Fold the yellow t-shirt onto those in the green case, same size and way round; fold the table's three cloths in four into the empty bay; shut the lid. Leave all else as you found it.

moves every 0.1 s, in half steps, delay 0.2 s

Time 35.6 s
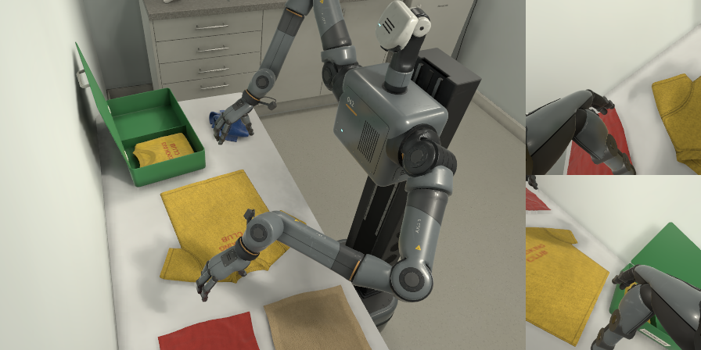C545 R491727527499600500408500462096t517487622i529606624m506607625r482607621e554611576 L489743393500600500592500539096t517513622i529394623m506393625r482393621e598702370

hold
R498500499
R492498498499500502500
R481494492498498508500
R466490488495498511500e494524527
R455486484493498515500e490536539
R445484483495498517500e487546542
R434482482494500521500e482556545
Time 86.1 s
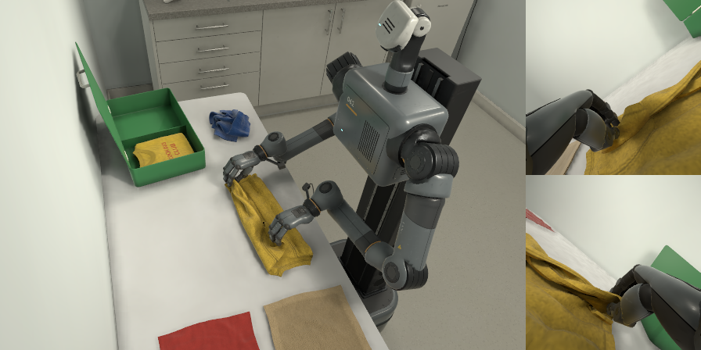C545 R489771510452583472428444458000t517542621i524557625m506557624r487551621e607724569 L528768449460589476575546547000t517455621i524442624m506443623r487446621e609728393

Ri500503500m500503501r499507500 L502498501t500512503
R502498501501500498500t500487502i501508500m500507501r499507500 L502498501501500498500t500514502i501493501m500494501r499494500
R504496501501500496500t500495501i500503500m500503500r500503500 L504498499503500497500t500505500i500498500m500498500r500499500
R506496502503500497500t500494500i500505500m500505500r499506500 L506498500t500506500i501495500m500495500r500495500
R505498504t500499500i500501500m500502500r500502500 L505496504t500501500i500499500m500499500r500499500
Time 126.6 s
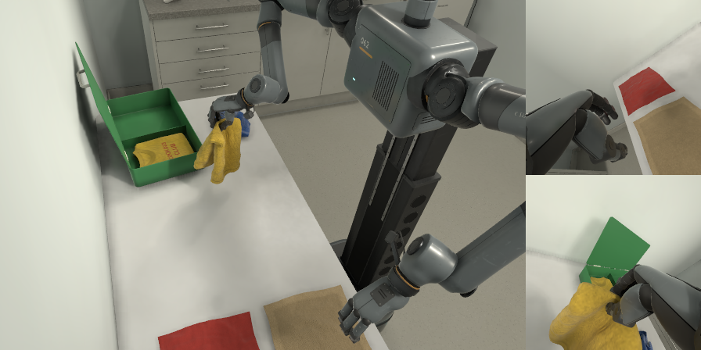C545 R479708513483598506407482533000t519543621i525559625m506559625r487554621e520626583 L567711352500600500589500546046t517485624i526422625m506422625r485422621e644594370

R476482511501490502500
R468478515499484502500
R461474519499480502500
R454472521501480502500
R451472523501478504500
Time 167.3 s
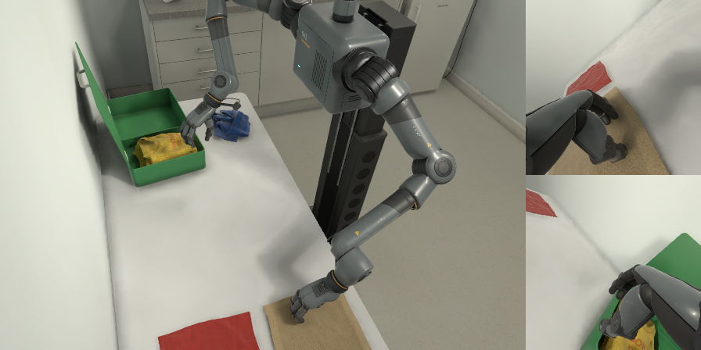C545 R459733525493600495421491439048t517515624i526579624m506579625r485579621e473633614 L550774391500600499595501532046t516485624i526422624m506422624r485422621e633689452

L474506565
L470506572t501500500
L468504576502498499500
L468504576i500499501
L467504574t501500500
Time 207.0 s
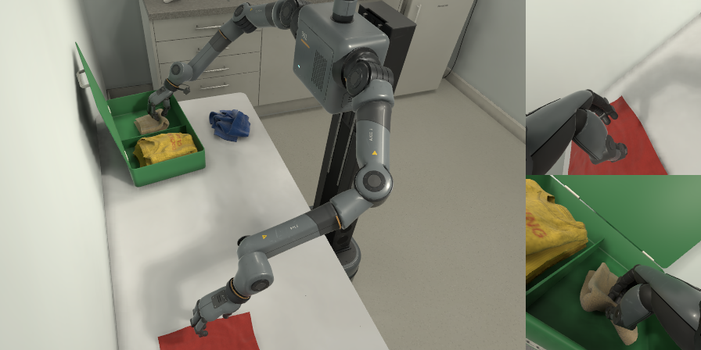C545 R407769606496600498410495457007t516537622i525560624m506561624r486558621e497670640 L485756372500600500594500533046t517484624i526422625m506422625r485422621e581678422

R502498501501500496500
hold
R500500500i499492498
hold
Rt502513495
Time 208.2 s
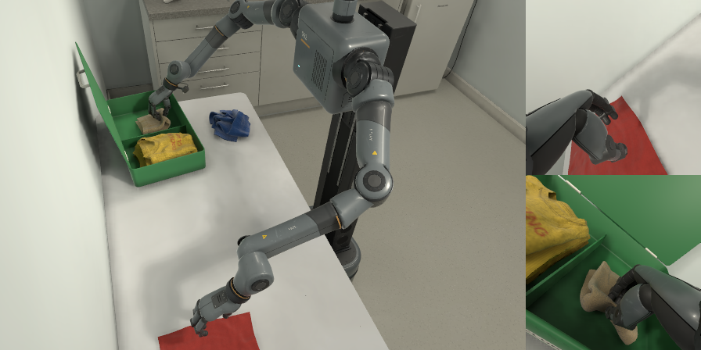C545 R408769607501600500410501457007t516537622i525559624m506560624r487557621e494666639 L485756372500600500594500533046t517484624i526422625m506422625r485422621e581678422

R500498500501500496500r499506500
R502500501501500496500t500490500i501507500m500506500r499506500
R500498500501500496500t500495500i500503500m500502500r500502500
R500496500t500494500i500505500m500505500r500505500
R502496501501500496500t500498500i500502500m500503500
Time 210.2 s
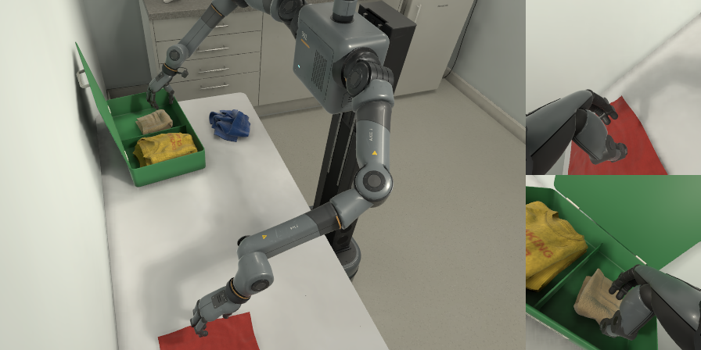C545 R411751608507600503410507457046t516516623i526578625m506578625r485578621e492646642 L485756372500600500594500533046t517484624i526422625m506422625r485422621e581678422

R508456481495500509500
R508462480495500509500
R510470480496500507500
R507476483496500505500
R505484489497500503500
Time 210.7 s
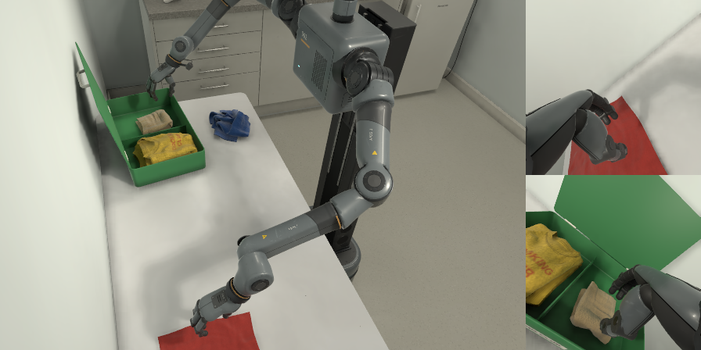C545 R413740604497600499410497457046t516516623i526578625m506578625r485578621e498638647 L485756372500600500594500533046t517484624i526422625m506422625r485422621e581678422

R504494495
hold
hold
hold
L508520500
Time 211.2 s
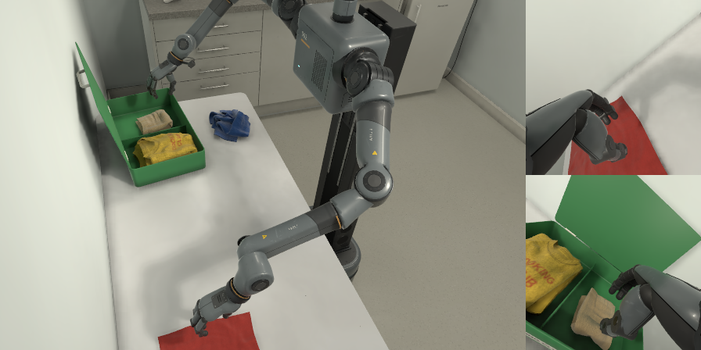C545 R414736601494600497410494457046t516516623i526578625m506578625r485578621e499636647 L485756372500600500594500533046t517484624i526422625m506422625r485422621e581678422

L516538501
L520546502
L516540501
L515538500
L513534500
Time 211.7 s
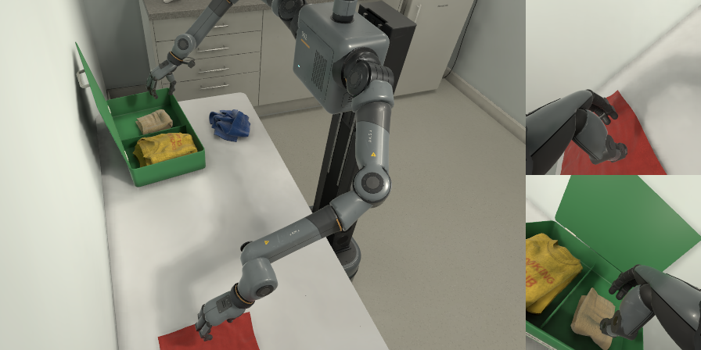C545 R414736602494600497410494457046t516516623i526578625m506578625r485578621e499636647 L488763372500600500594500533046t517484624i526422625m506422625r485422621e581681423

L512530502
L510526501
L506522500
L502518501
L499516502
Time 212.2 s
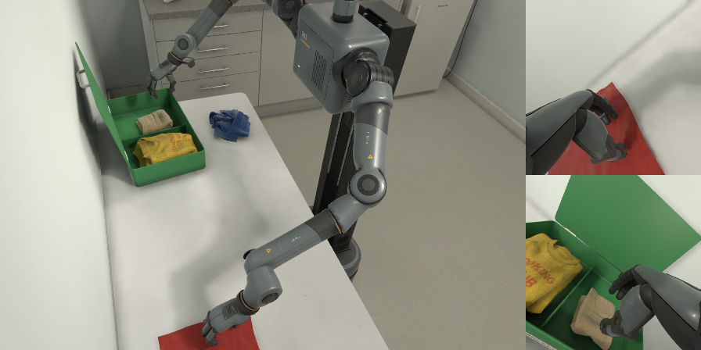C545 R414736602494600497410494457046t516516623i526578625m506578625r485578621e499636647 L491772372500600500594500533046t517484624i526422625m506422625r485422621e580684425

L500510500
R500498500499500502500 L501506498
L501504498
L500504500
Li500499500
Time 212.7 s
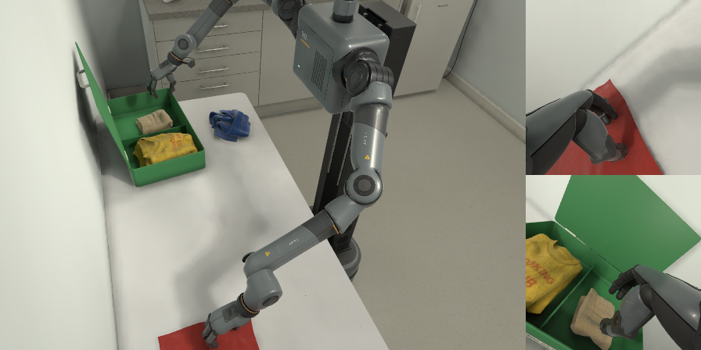C545 R414736602494600497410493457046t516516623i526578625m506578625r485578621e499636648 L491775373500600500594500533046t517484624i526422625m506422625r485422621e578685426

hold
Lm500499500
hold
L500506500
L500508500
hold
L502508501i500498500
Lm500499500
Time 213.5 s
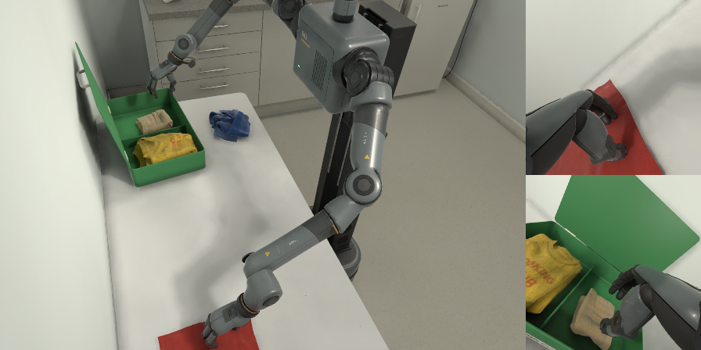C545 R414736602494600497410493457046t516516623i526578625m506578625r485578621e500636648 L491775372500600500594500533046t517485624i526422625m506422624r485422621e577686427

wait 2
R504500493 L503508511
R508498488 L503508524
R515496479 L507508540
R520496475501500498500 L509510553501498498500t501501500
R524496468 L511510566i500499501
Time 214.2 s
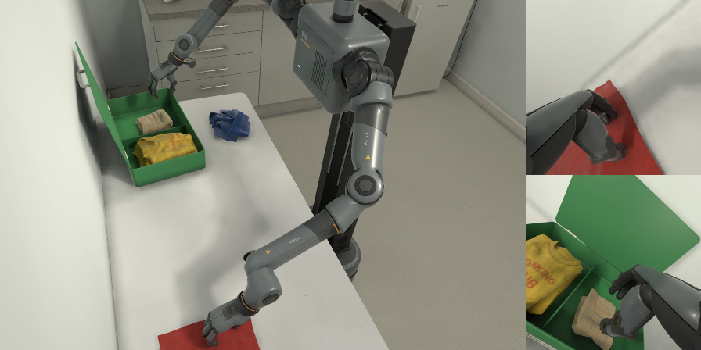C545 R415736601494600497410493458046t516516623i526578625m506578625r485578621e499635647 L491775375500600500594500533047t516484624i526421624m506421624r485422621e579686427

R528496465 L511510574m500500501
R528496465 L512510577i500500501
R529496467e487468481 L512510577i500501500m500501500
R529496467e493476488 L512510577502498499500i500502500
R531498468e499488496 L513510579
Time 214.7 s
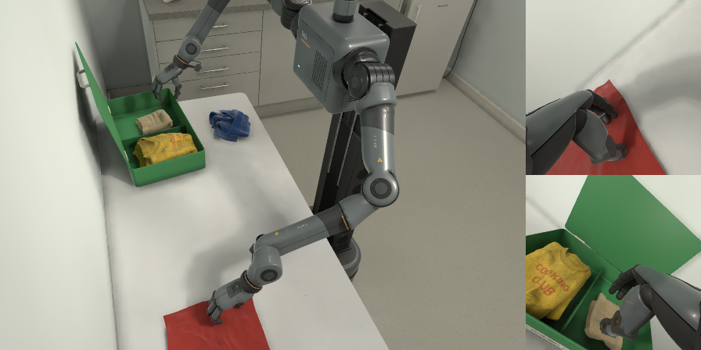C545 R422735592494600496410493458046t516516623i526578625m506578625r485578621e495626642 L493775391499600499594501534048t517485624i527420625m506421625r485422621e591690430

R531498466e502496501 L513510579i500502500
R531498468502500499500e503498503 L512510577
R531498466e503498503 L510510576
R531498466 L512510577
R531498466 L512508577501498498500i500502499e522520532
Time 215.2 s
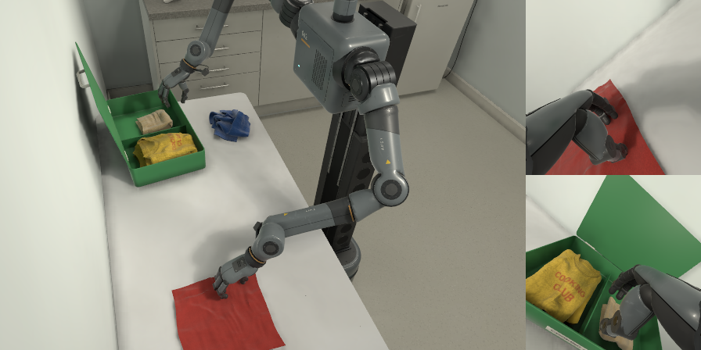C545 R430734584494600497410494458046t516516623i526578625m506578625r485578621e494623641 L495775410499600500594501535047t517485623i526421625m506422625r485422621e600696438

R531498466e498504499 L512508577
R531500466501498498500e501510504 L510508578
R531502468e498510501 L511508579i500499500
R533500466501500498500e496510499 L511508579
R533500466e496514499 L510508576502498499500
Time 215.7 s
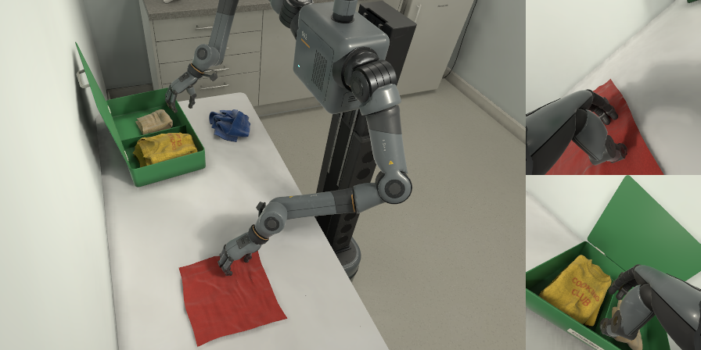C545 R439733575495600498410495457046t516516623i526578625m506578625r485578621e494623641 L497775430499600499593501536045t516485623i526423624m506422624r485422621e606701446

R533500466501500498500e494512498 L511508574
R533502466i500499500m500499500e492514498 L510508576500498500500
R533502468501500498500e492516498 L511508579500498500500i500499501
R535504469e489514495 L512508577
R535502467501500498500e489516495 L510508578t501501501
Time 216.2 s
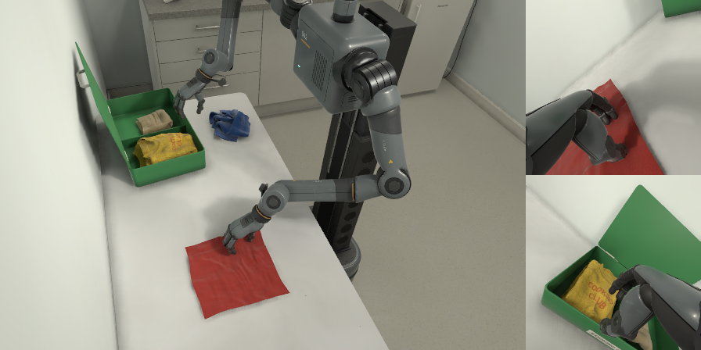C545 R448733566497600499410496457046t516516623i526578625m506578625r485578621e493626641 L500775449499600500593501537046t516485623i526422624m506422624r485422621e610706457

R535502469t501501500r500499500e491522495 L510508576501498498500
R537504469501500498500e489520495 L511508574i500501500
R537504467501500498500e486522491 L510508576501498498500
R537504467501500498500 L510508576
R537506469t500501500 L511508574
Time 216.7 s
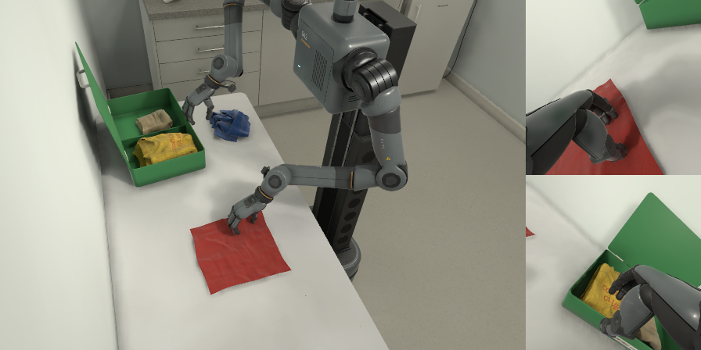C545 R457734558498600499410498457045t517516623i526577625m506577625r485577621e490631639 L502775469500600499592501538047t516485624i526421625m506422625r485422621e612710469

R532504472501500498500 L511508568502498501500t502500500
R528504475 L509508559
R522504482 L507508546501498498500i500501499
R514504488 L507508533t502501500
R508502494 L505508518
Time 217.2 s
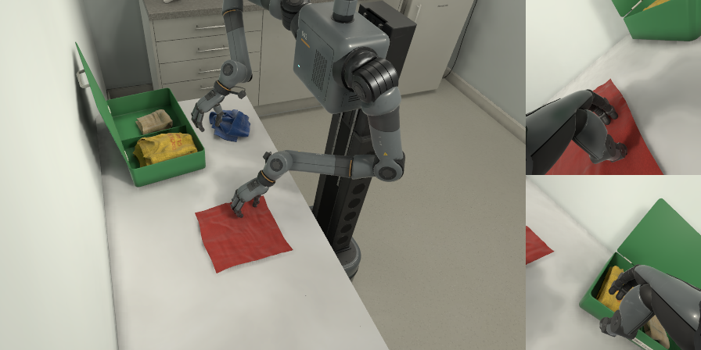C545 R467735550500600500410500457044t517517623i526577625m506577625r485577621e485636635 L504775487499600500592501539046t516484624i526422625m506422625r485422621e613711480

R502500499
Lt501502500i500499501
hold
R499500498 L502504501
R500504492 L502496501i500499500m500499500
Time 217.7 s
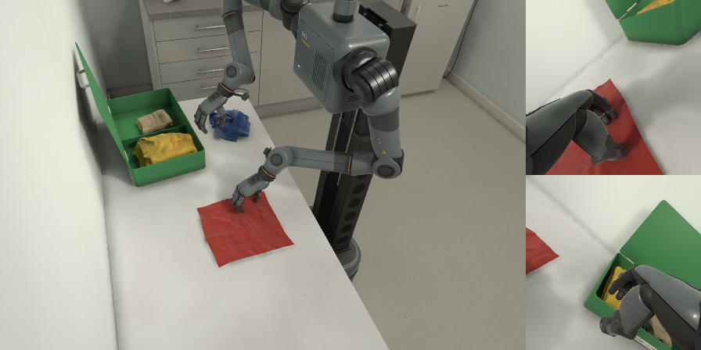C545 R469736548500600500410500457044t517517623i526577625m506577625r485577621e484637634 L504775491500600500592500540046t517485624i526422625m506422624r485422621e613711482

R503508484 L501486498
R506514475 L500468494500502500500t499499500
R507516464 L501460490
R511520457e467524452 L503464484500502500500
R517524453 L503474476e507496477
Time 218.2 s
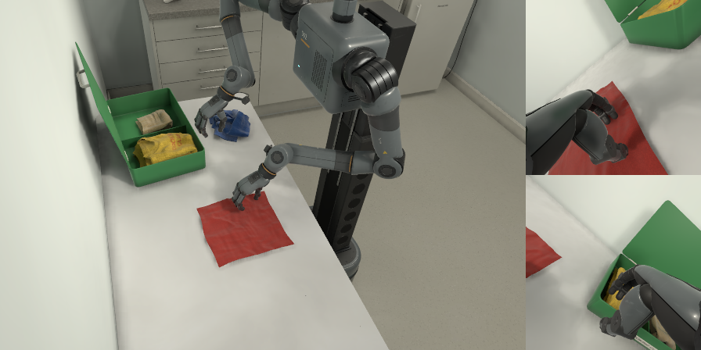C545 R470738544500600500410500457044t517517623i526577625m506577625r485577621e482640631 L504770491500600500592500539047t517485624i526422625m506421624r485422621e614711482

R517524451 L505482464
R518524449501502498500 L504486453t500499500
R518526449 L506488447i500501500m500501500
R520524450500502500500 L508490440i500501500m500500501r500501500
R520524450 L509492436m500501500
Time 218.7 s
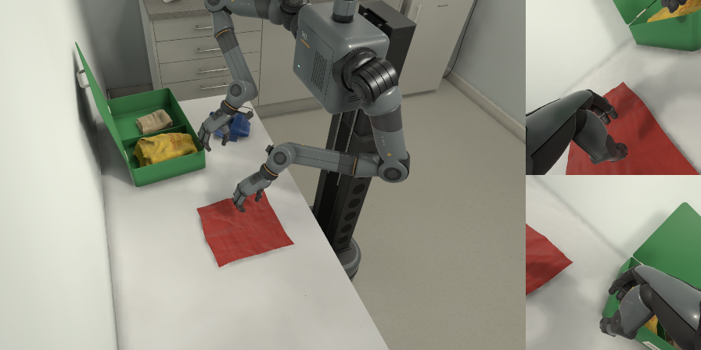C545 R474744531501600500409501458044t517517623i526577625m506577625r485577621e474647617 L505764482500600500592500538047t517485624i526422625m506421624r485422621e616710477

R520522450500502500500e490534445 L508494433
R520524450e493532441 L507494435
R520524450499502502500e496534444 L508496440t500499500
R520526450e500536444 L507498444m500501500
R520526450500502500500e502534444 L506500445
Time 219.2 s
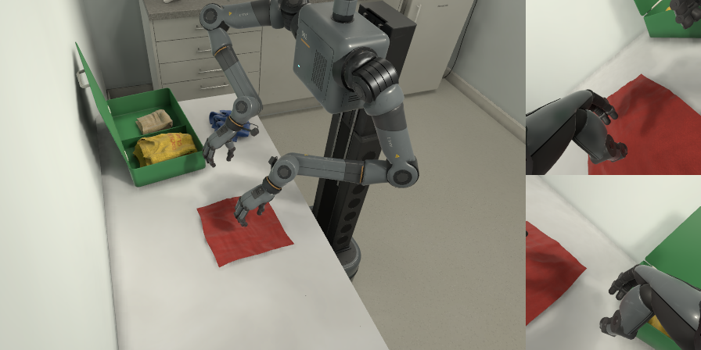C545 R479751517500600500409500460044t517517623i526577625m506577625r485577621e470657602 L508762464500600500592500538045t517484624i526422625m506422624r485422621e619706468

R521524446e507534444 L508502448
R522524442e509532442 L508504448
R522524442e514532441 L508506448i500501500
R521526444500502500500e517534445 L507508450
R520528450e519532451 L507510458
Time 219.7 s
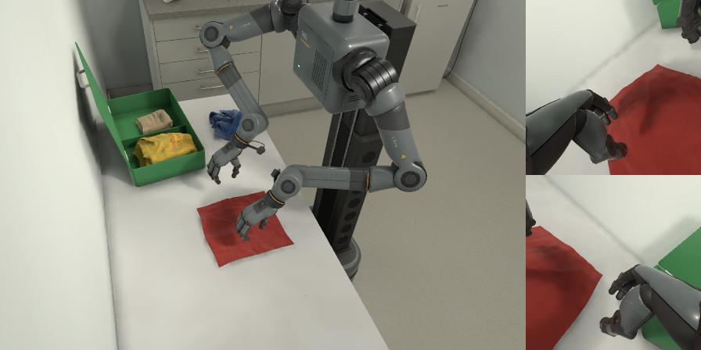C545 R484758503500600500408500461044t517517623i526577625m506577625r485577621e471667586 L509763450500600500592500538044t517483624i526422625m506423624r485422621e621702460

R517532459e519528458 L504512466
R511536472 L503518478
R507540483 L502524488
R505544491 L502534494
R501544496 L499540498
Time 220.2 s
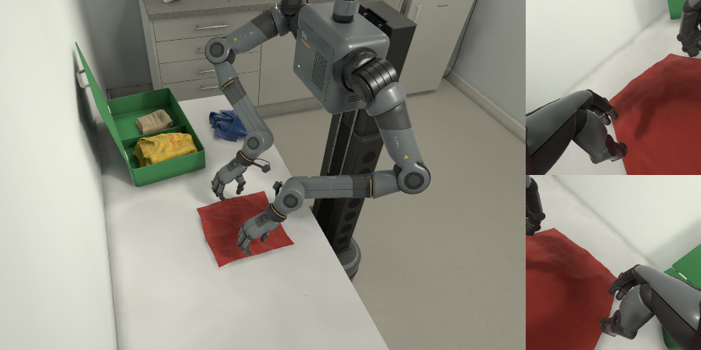C545 R488766492500600501408500462044t517517623i526577625m506577625r485577621e476675574 L511767441500600500592500538044t517483624i526423625m506423624r485422621e621700456

R501536498 L498538499
R500526500e509510492 L500528500
L501514502
R502506501
hold
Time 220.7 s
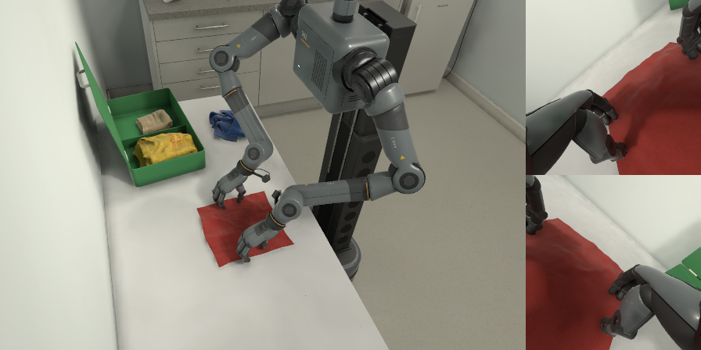C545 R489775490500600500408500462043t517517623i526577624m506577624r485577621e480680571 L510775440500600500592500538044t517484624i526424625m506423624r485422621e619702458

hold
Rt500502500i500498500m500498500r500497500 Lt500498500i500503500m500502500r500503500
Rt500504500m500499500r500494500 Lt500494499r501506500
Rt501511499i500494500m500497500 Lt501486498i499507499m500503499
Rt501518497i499491499m500496500 Lt502481496i499510498m500505499r500505500
Rt501517496i499490498m500495499r500498500 Lt501485497i499510498m500505499r500504500
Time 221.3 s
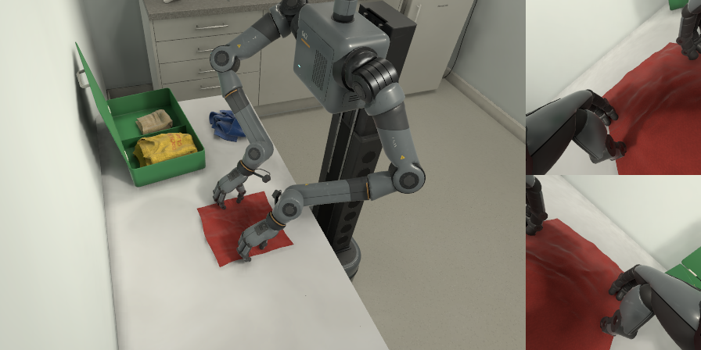C545 R489775490500600500408500461041t517519623i526576624m506576624r485573621e481680571 L510775440500600500592501538038t517480623i526425625m506425624r485427621e619702458

Rt501512497i499491498m500494499r500496500 Li499507499m500505500r500504500
Rt499489503i500503501m500499501r500501500 Lt499513503i500495502m500499502r500498500
Rt499488504i500503502r500499500 Lt499512503i500496502m500499501r500499500
Rt499492503i500504502r500497500 L502504501m500500502r500500499
Rt500505499i500498500m500499500r500495500 Lt500503501i500498501m500501501r500501500
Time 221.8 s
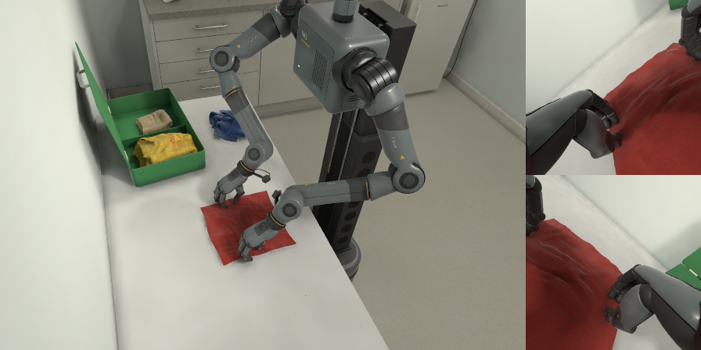C545 R489775490500600500408500461021t517531622i525567623m506569623r485570621e481680571 L510775440499600500592501538022t517470622i525433624m506431624r485430621e619702458

Rt501512497i500494499m500497500r500495500 Lr500501500
Rt501512497m500496500 Lt500499501i500501501m500503500r500502500
Rt501511496i499493498m500496499 Lt500497500i500501500m500501500r501507500
Rt499489503i500504501m500499501r500502500 Lt501489498i500505499m500503499
Lt501482495i499510497m500505498r501506500
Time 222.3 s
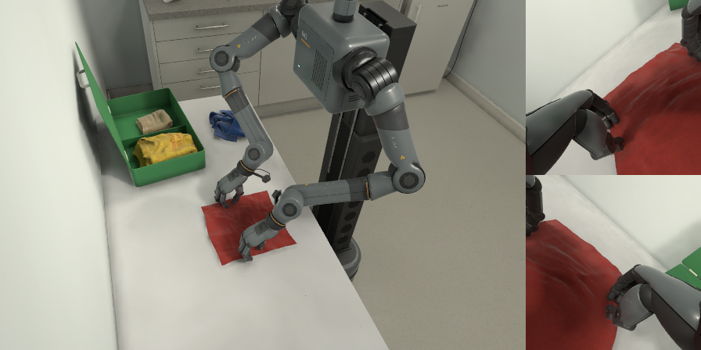C545 R489775490500600500408500461007t518540620i525562623m506566623r486564621e481680571 L510775440499600500592501538024t517474624i525434625m506433625r486432621e619702458

R499502502t499490503i500504502r500499500 Lm500505498
Rt500498501i500502501m500502501r500496500 Lt501490497i499507498m500504499r500503500
Rt500507499i500498500m500499500r500495500 Lm500503500
Rt501514496i500494498m500497499 Lm500503500r500502500
Rt501515495i499492498m500496499 Lt501495499i500505499m500503500r500502500
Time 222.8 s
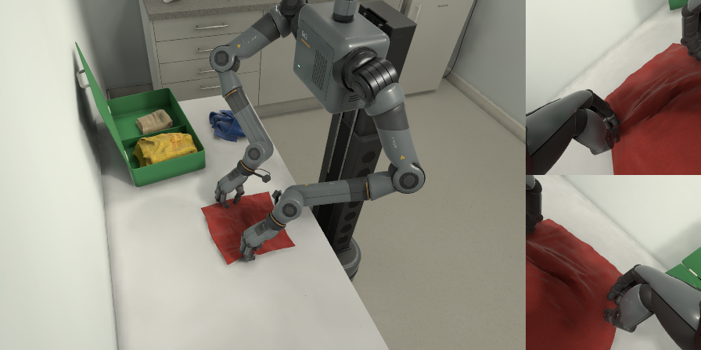C545 R489775490500600500408500461015t517533623i525563624m506565624r486563621e480680571 L510775440500600500592500538001t518458620i525441623m506438623r486440621e619702458

Rt501511496m500497499r500498499 Li500506499r500502500
Ri500496499m500498500 Lt501494498m500503500r500502500
Rm500498500r500498500 Li499507498r500502500
Rt499489505i500501502m500499502 Lt501493497m500503499r500502500
Rm500499502
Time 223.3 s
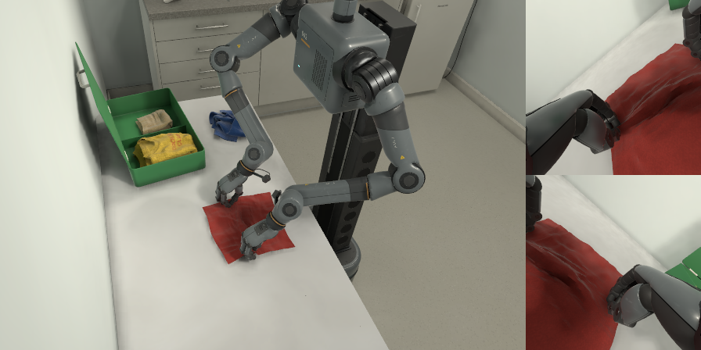C545 R489775490500600500408500461000t518546619i524557623m506560623r486559621e481680571 L510775440500600500592501538000t518457620i525442623m506442623r487443621e619702458

Rt499492503i500504501m500503501r500498500 Lt501492498i499507498r500501500
Rt500505499i500499500m500499500r500496500
Rt501512496i500495498m500497499 Li499508498m500501500r500501500
Rt502515495i499492498m500495499 Lt501492497m500502500
Lt501491497i499509497r500502500
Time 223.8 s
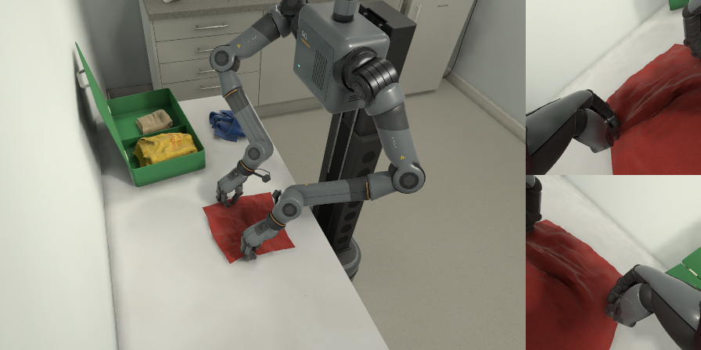C545 R489775491500600500408500461000t517542622i524557624m506559624r487556621e480680571 L510775440499600500592501538000t518457621i525442624m506444622r487445621e619702458

Rr500499500 Lm500502500
Rt500494503i500501501m500501502r500497500 Li499509497
Rt500497503i500498501m500498502r500495500 Lt501490496i499510497m500503499r500501500
Rt500499502m500497501r501494500
Rt500503500i500496500m500496500 Lr500501500
Rt500503500i499495500m500495500
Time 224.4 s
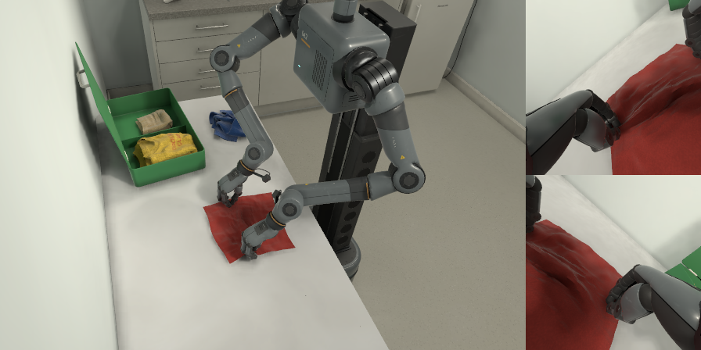C545 R489775491500600500408500461000t517543623i524555624m506555624r487552621e480680571 L510775440499600500592501538000t518457621i524442624m506445623r487447621e619702458

Ri499494499m500495500 Lt501489496
Rm500499500
Rt501511496i499493497m500498498
Rt502518494i499489496m500496498 Li499510496m500503499r500501500
Rt503521492i499487495m500494497
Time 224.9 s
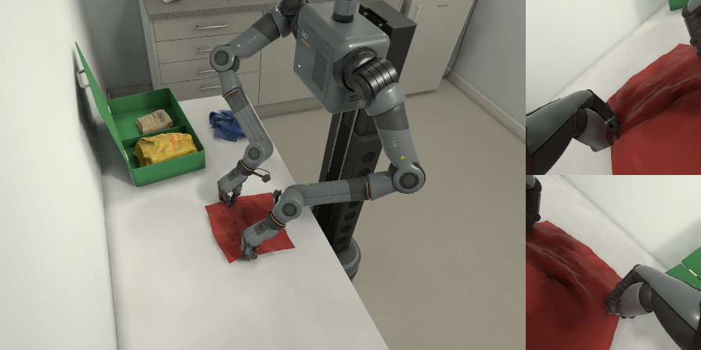C545 R489775490500600500408500461000t516543625i524553626m506550625r487548621e480680571 L510775440499600500592501538000t518457621i524443624m506445623r487448621e619702458

hold
Rt503517494i499490496m500496498r500501500 Lt501491497i499509497m500502500r500499500
R499504502t502508497i500495498m500499499r500503500 L502506499t500498499i500505498m500499500r500497500
Rt501497499i500502499m500503500r499507500 Lt499509502i500497500m500493501r499490500
R498504499500502500500t501488500i501509500m500510500r499509500 Lt499512502i500495500m500492501r499490500
Rt501486500i501513500m500512500r499509500 Lt499513502i501494500m500493501
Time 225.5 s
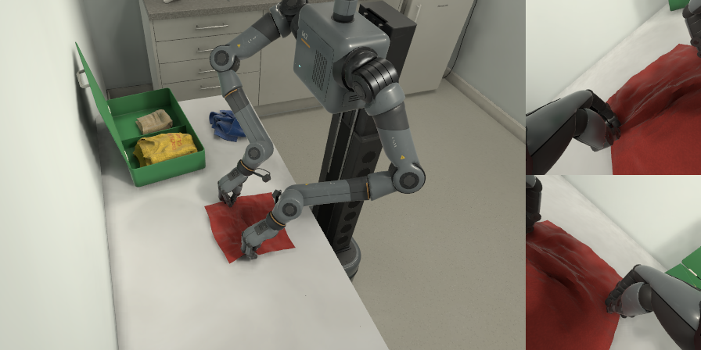C545 R489775491500600500408500461000t516544624i524553625m506551625r487550621e480680571 L510775440499600500592501538000t518457622i524443624m506445623r487446621e619702458

Rt501486500i501512499m500511500r499509500 Lt500510501
Rt500488499i501510499m500507500 Lt500508501i500496501m500499501
Rt500491500r500503500 Lt500507501i500497501m500499500r500498500
Rt500490500i500503501m500507501r500504500 Lt500509501i500495501m500497500r500496500
Rt500498500i500503501m500504501r500501500 Li501494500m500496500
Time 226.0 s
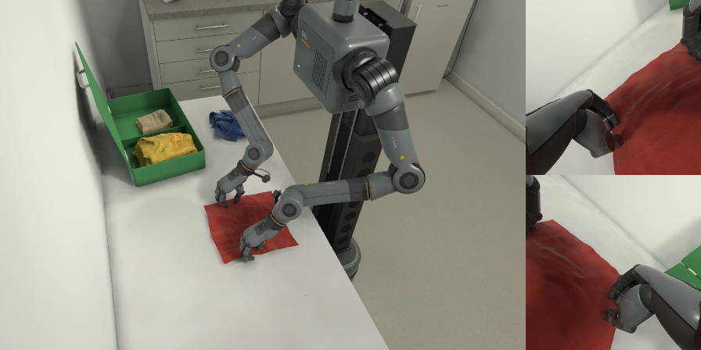C545 R489775490500600500407500462019t517530622i525566623m506563624r486563621e481680571 L510775440500600500592500538016t517470623i525437624m506437624r486437621e619702458

Rt500509499i500498500m500499500r500499500
Rt501519496i500494498m500495499 Lt499503500m500499500
Rt501519496i499493499m500494499 Lt500499500r500502500
Rt500493502i500501501m500502501r500503500 Lt500490498i500504499m500502499r500505500
Ri500503502 Lt501482496i499509499m500504499
